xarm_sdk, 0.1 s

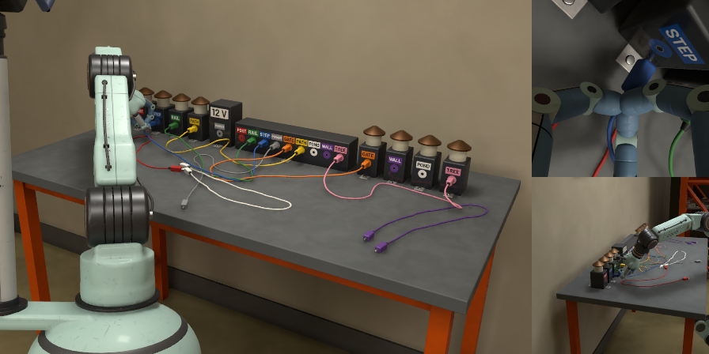R 735 82 37, 45 -33 -83, -30 -93 21, 0, tips 0 -5 134, 8 3 131, -3 8 135. Base. Camera -1051 -278 582, 93 -1 -37, -1 -100 2
arm.set_servo_cartesian([734.7, 81.9, 36.6, 165.7, -31.6, -10.5])
arm.set_gripper_position(0)
arm.move_thumb(0.0, -5.2, 133.7)
arm.move_index(7.7, 3.3, 130.7)
arm.move_middle(-3.3, 8.3, 134.9)
base.move(0.0, 0.0, 0.0)

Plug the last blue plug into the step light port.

arm.set_servo_cartesian([736.7, 83.3, 37.6, 165.7, -31.6, -14.0])
arm.set_gripper_position(19)
arm.move_thumb(0.0, 7.7, 122.6)
arm.move_index(-4.6, -3.2, 121.3)
arm.move_middle(12.4, -7.5, 117.6)
base.move(0.2, -0.2, 0.0)
